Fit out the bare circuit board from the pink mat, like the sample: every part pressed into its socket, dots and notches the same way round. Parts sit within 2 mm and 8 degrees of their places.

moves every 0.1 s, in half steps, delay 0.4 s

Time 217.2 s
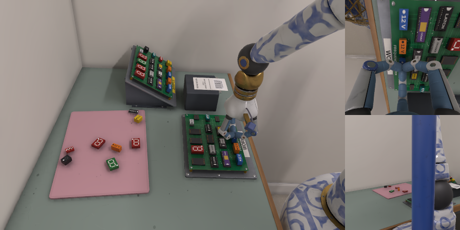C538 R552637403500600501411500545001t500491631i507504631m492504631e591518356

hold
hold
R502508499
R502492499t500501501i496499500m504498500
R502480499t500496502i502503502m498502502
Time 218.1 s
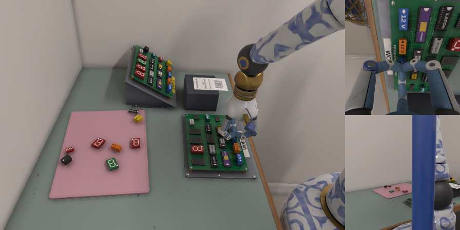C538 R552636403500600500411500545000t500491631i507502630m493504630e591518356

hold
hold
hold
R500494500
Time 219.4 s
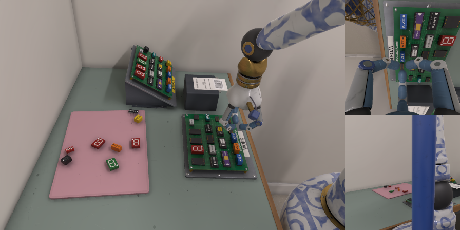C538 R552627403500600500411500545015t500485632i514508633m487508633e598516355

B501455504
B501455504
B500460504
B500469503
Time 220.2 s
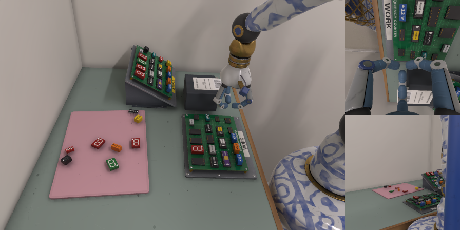C538 R551628429500600500410500544015t500485632i514508633m487508633e597516380

hold
hold
hold
R485488492502488499500t500495500i503502500m496502500
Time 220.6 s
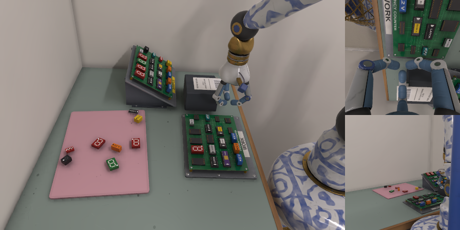C538 R551627431500600500410500543015t500485632i514508633m487508633e597516384

R465478482504474499500i504502500
R440478469506460498500i503502500
R420482461506450500500m498501500
R405486453508442499500
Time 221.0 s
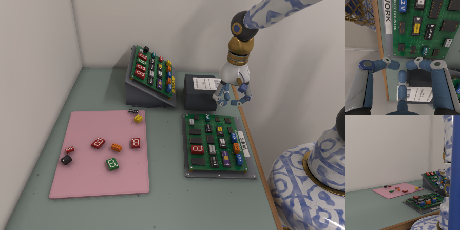C538 R550627431500600500410500543015t500485632i514508633m487508633e597516384

R399488449509438501500
R394492446509436503500
R395494448509436503500
R393496448508436504500
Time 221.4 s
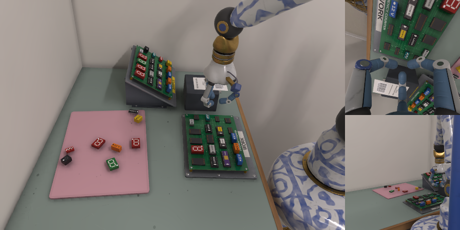C538 R536623424500600505401500512024t500480632i517510633m483510633e594516382

R395498448506436506500
R395502448507436508500
R395502448507436508500
R395504448505436509500
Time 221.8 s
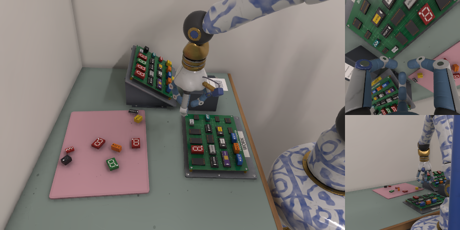C538 R513621413496599511406500465024t500480632i517510633m482510633e585520379

R395506450506436511500
R394508450504434511500
R395510450501436510500
R396512452501436510500
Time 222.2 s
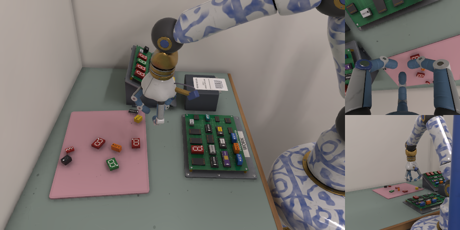C538 R491622401487598512433500426024t500480632i517510633m482510633e574525378

R394516452500436513500
R394520452498436513500
R397526454497436511500
R407532461497442511500
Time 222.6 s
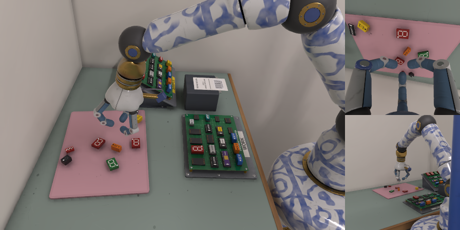C538 R468624389477597505475499403024t500480632i517510633m482510633e562534379

R424538468497450509500
R450538481496462508500
R472534492496474506500
R487520500497486505500
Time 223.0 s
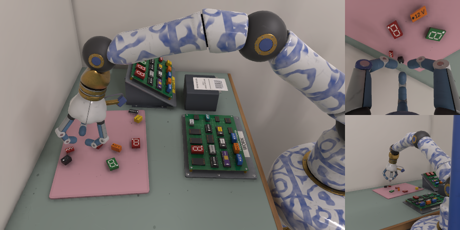C538 R446629378471595491522498402024t500480632i517510633m482510633e547552383

hold
hold
hold
hold
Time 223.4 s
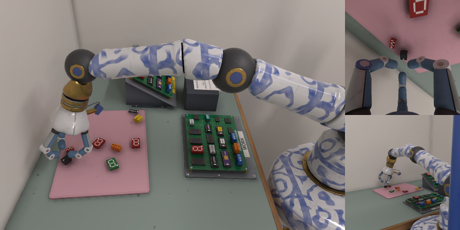C538 R437636374470594482546497411024t500480632i517510633m482510633e538572384

R501504497
R503510495
R501516496
R499520498
R500520500
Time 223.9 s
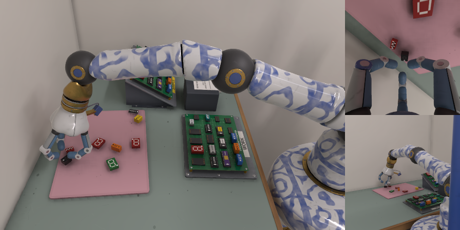C538 R437636374469593481546497411024t500480632i517510633m482510633e537573385

R500514500
R500508500
hold
hold
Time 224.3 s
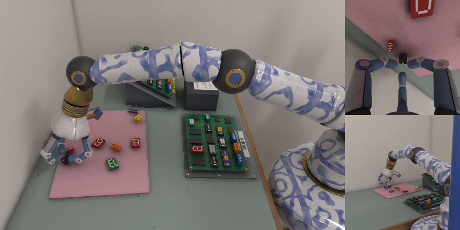C538 R437640374469593481546497411024t500480632i517510633m482510633e537573384

hold
Rt500502502i499499501
Ri497498498
Rt500503500i497498498
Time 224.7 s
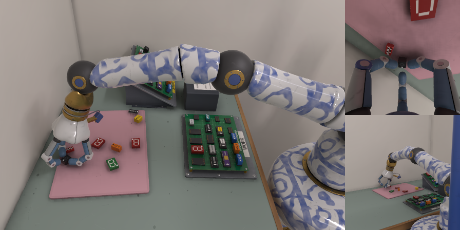C538 R437642374469593481546497411024t500480632i517510633m482510633e537573385

Rt500504498i497498498
Rt500504498i497498498
hold
hold
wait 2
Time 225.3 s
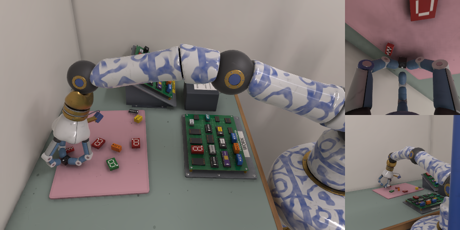C538 R437642374469593481546497411021t500483633i515509632m482510633e537573385

R500494500
R500486500
R500470500
R503460501
R503470501
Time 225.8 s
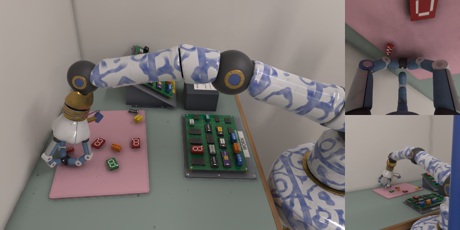C538 R437642374469593481546497411021t500483633i515510632m482510633e537573385

hold
hold
hold
R507492496500512500500
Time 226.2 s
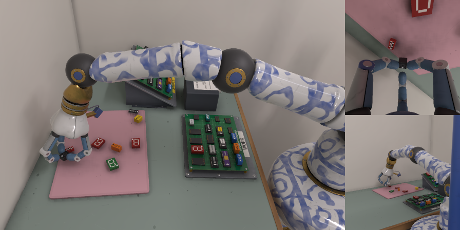C538 R437636374469593481546498411021t500483633i515510632m482510633e538572384

R518488490500526500500
R532486481500540500500
R543490478500550500500
R552494473500556500500e546418441
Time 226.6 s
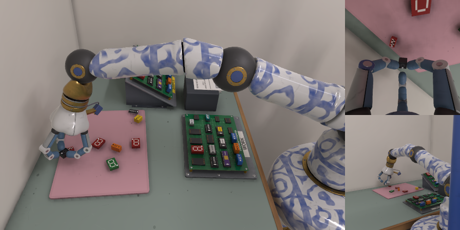C538 R437635374469593481546497411021t500483633i515510632m482510633e538571384

R558496471500562500500e544432429
R557502469502564499500
R556506471502564499500
R546510474500558500500
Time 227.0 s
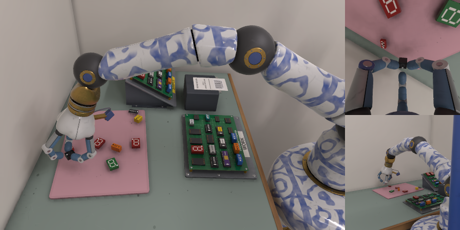C538 R443633370465593490521497402021t500483633i515510632m482510633e544556380

R539514477499550498500
R527522485501538497500
R516524491502526499500
R507526496502514499500
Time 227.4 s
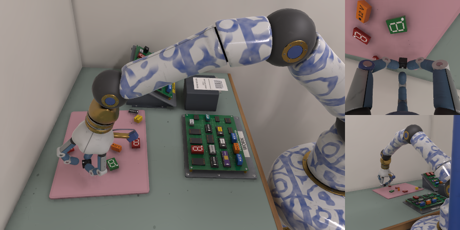C538 R455633365464593507475497403021t500483633i515510632m482510633e553544365

R502524499
R500522500499500498500
R500516500
R500508500
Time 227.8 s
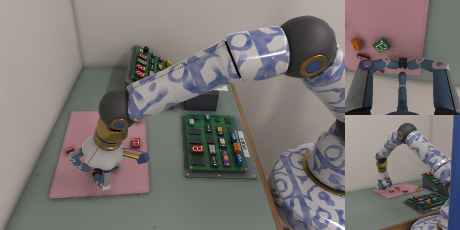C538 R461637361467593517448497415021t500483633i515510632m482510633e556544355

hold
hold
Rt500502499i498498499
Rt500501500i499499500
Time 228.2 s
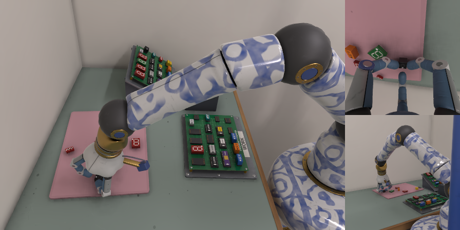C538 R461642361469593518446498416021t500483633i515510632m482510633e554546355

Rt500499500i501500500
Rt500498500i502501500m499501500
Rt500497500m498501500
Ri502501500
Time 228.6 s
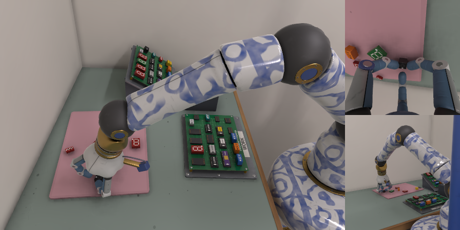C538 R461642361469593518446498416021t500483633i515510631m482510633e554546355

Rt500497500i501500500m499500500
Ri501499501m501500500
Ri501499501m501500500
Rt500500499
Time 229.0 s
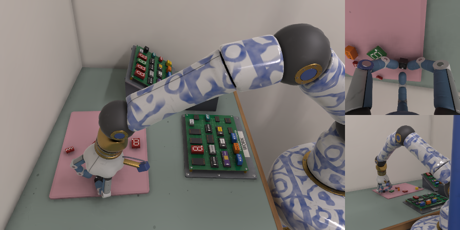C538 R461642361469593517446498416024t500481633i516511631m481511633e554547355

R500498500i501500500
R500494500i501500500
R500486500
R500472500
R500462500
R502474499
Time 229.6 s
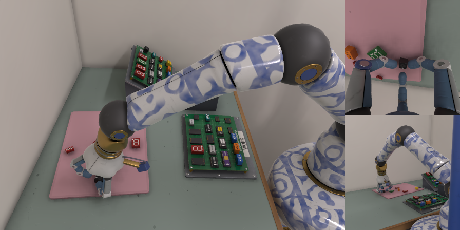C538 R461642361469593518446498416026t500479632i518511632m482511633e554546355

R500490500
hold
hold
R500498500497518499500
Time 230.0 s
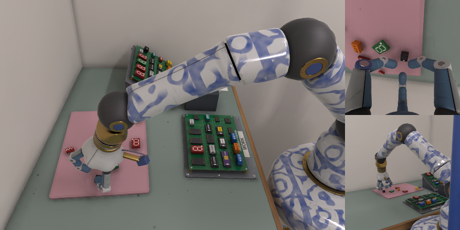C538 R461636361468593517446498416027t500479632i518511632m482511633e555544355

R500498500497538497500
R499500498494556494500
R498500501491572490500
R498500501489584491500
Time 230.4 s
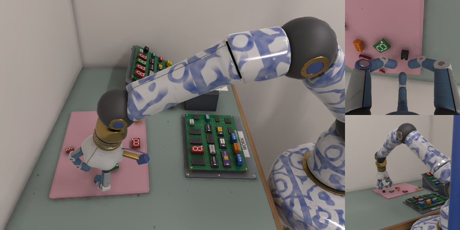C538 R461636361469593518445498416027t500479632i518511632m482511633e556544355

R497502499487588494500
R498502501486592496500
R499502503484594497500
R499502503484592501500
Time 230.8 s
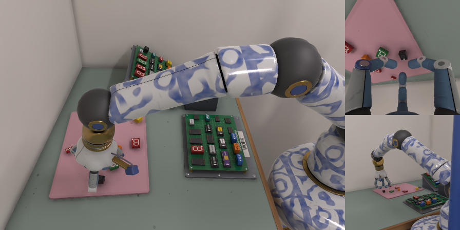C538 R461635361484596523414497449027t500479632i518511632m482511633e551551352

R499504503484590503500
R501502502485592505500
R501504502486590509500
R503502501489582510500
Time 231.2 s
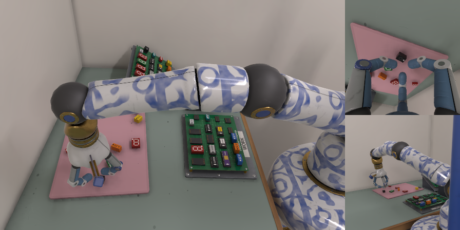C538 R462636361501598518401498515027t500479632i518511632m482511633e543565355

R503502501492572509500
R501500502494556506500
R500500500496536506500
R500500500499518503500
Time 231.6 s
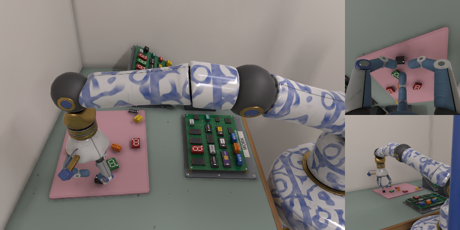C538 R462637361504600505432499573027t500479632i518511632m482511633e540568359

R500500500501506502500
hold
hold
R504502501
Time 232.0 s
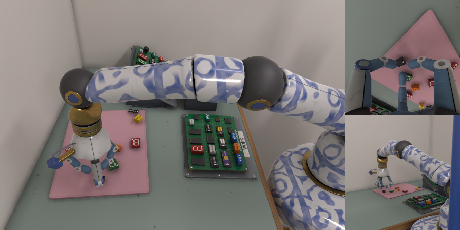C538 R462637361500600500462500593027t500479632i518511632m482511633e542563359

R507504502499498498500
R507504502
R503506501
R500512500
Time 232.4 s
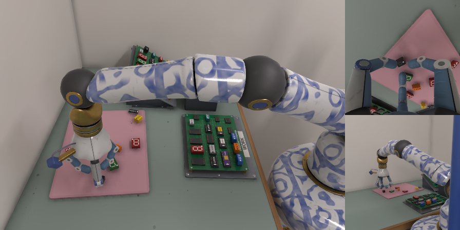C538 R462637361500600500464500593027t500479632i518511632m482511633e543563358

R500520500
R500520500
R500514500
R500508500
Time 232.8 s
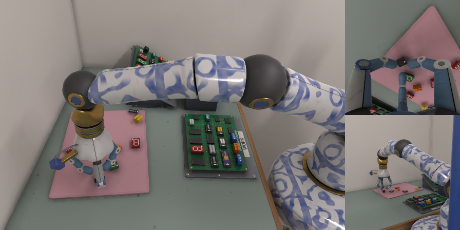C538 R463639361501600500463500593027t500479632i518511632m482511633e543562358

hold
hold
hold
Rt500502502m501499501
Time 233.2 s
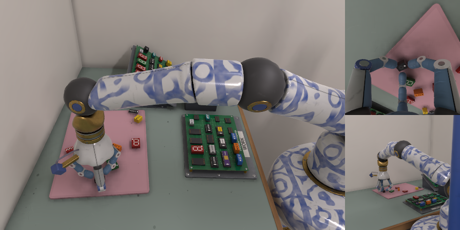C538 R463642361501600500463500593027t500479632i518511632m482511633e543564358

Rm502499500
Rt500503499m503498498
Rt500504498m503498498
Rt500504498m503498498
Rt500504499m503498498
Rt500504499
Rt500504498
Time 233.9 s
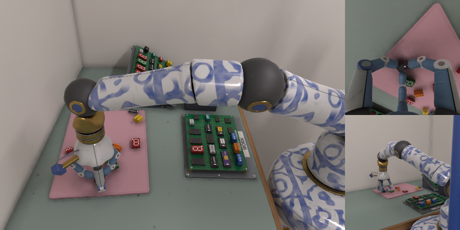C538 R463642361501600500463500593024t500481634i518511632m483510632e543564358

Rt500504498
Rt500504498
hold
hold
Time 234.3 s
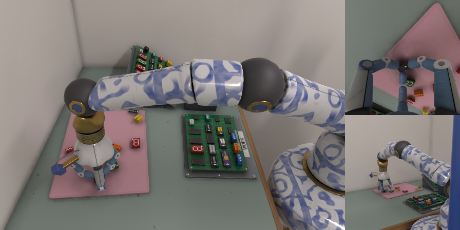C538 R463642361501600500463500593021t500484633i518511632m485510632e543564358

R500494500
R500486500
R500468500
R501456502
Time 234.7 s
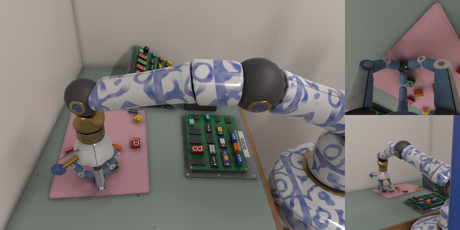C538 R463642361501600500463500593021t500485633i518511632m485511632e543564358

R501466502
hold
hold
hold
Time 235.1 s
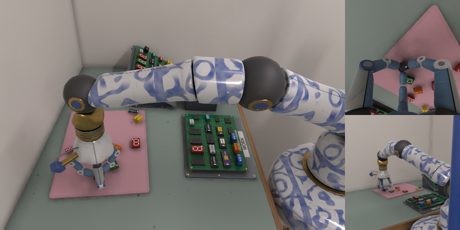C538 R463639361500600500463500593021t500485633i518511632m484511632e543563358

R511482509500488500500e511482494
R524466522500476500500
R545460542500462500500
R563466559500452500500
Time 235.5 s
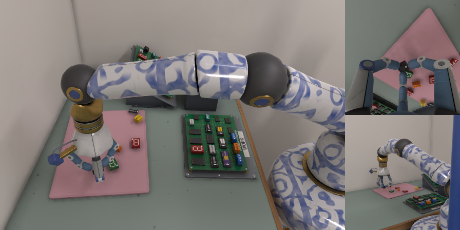C538 R463635361501600500463500593021t500485633i518511632m484511632e543561359

R578474573500444500500
R585480582500440500500
R587486586500440500500
R589490587501440497500
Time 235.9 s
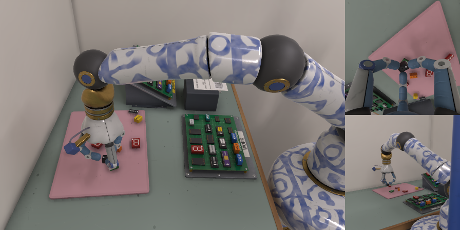C538 R469629368500600500444500583021t500485633i518511632m484511632e548553359

R589494587501438497500
R589498587502438499500
R589502587500438500500
R587504586500440500500
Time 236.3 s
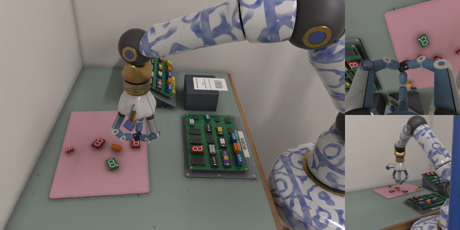C538 R487625385499600499415499552021t500485633i518511632m484511632e561536366

R587510587501440497500
R587514586501440497500
R575520575502444499500
R563524564500452500500
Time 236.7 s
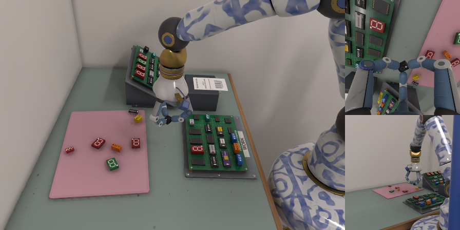C538 R506624404499600499400499509021t500485633i518511632m484511632e573526375

R543528543500464500500
R528528527502474499500
R512518511
hold
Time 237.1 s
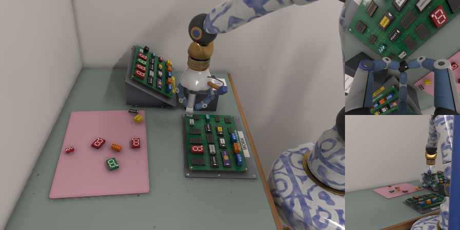C538 R523628421499600499405498468021t500485633i518511632m484511632e582521384

hold
hold
R494500502499498498500
R491504505499496498500
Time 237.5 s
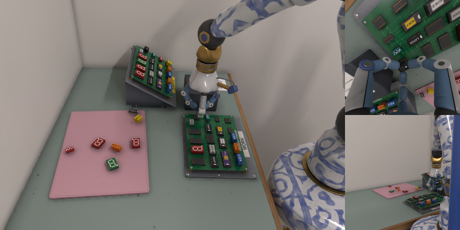C538 R528633426499600500412499453021t500485633i518511632m484511632e583521387

R493510504
R498514501
R499514498
R500514500
R500512500
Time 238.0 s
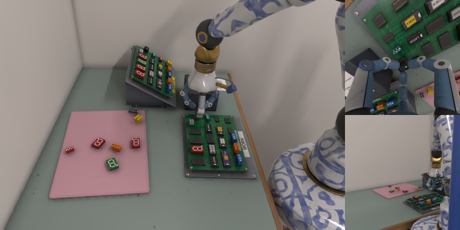C538 R527633427500600500412500452021t500485633i518511632m484511632e581522388

R500510500
R500508500
R500506500
hold
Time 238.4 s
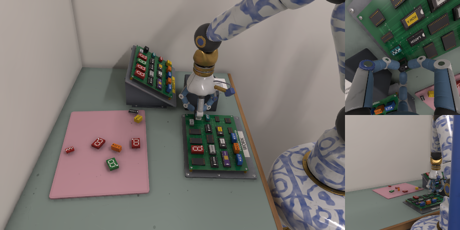C538 R527636427500600500412500452021t500485633i518511632m484511632e579523388

hold
Rt500503499m502497499
Rt500501500m501499500
R498500501t500499500m499500500
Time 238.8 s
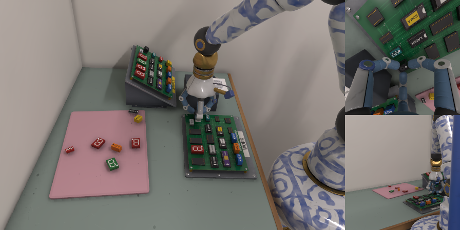C538 R527638427500600500412500452021t500485633i518511632m485511632e578524389

R496498501t500498500i501501500m499501500
R496496501t500497500i502501500m498501500
R498492501m499501500
R500488500i499500500
R500486500t500497500i498499500m499499500
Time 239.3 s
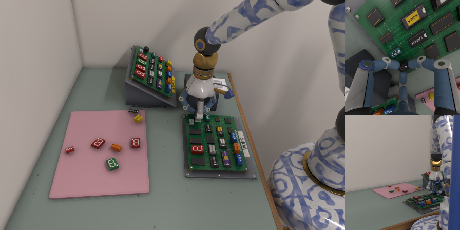C538 R527638427500600500412500452022t500484633i519511632m484511632e578524389

R500490500
hold
hold
hold
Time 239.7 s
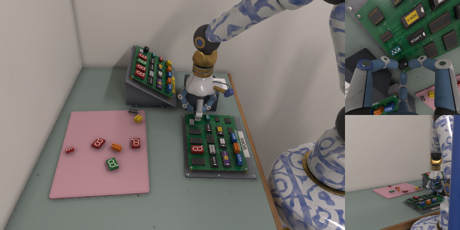C538 R526636427500600500412500452025t500482633i519511632m483512632e579523389

Rt500506499i496498500m503497500
R499500498502500499500
Ri496497500m503498500
Rt500504500i496497500m504498500
Ri496497500
Rt500503500i496498500m504498500
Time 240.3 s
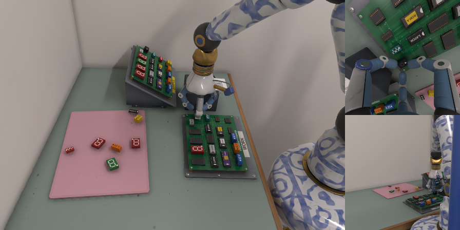C538 R526635427500600500412500452024t500480633i517510632m483510632e580523388

R500502500t500504500i496498500m504498500
Rm504498500
R500506500t500501499i497498498m502499499
R500510500t500501500i499500500m501499500
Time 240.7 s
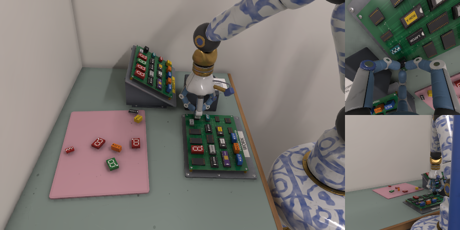C538 R526635427500600500412500452012t500487632i512507633m487507632e580523388

R498516501
R498520501t500500501
R500526500
R500530500t500502499i497498498m503498498
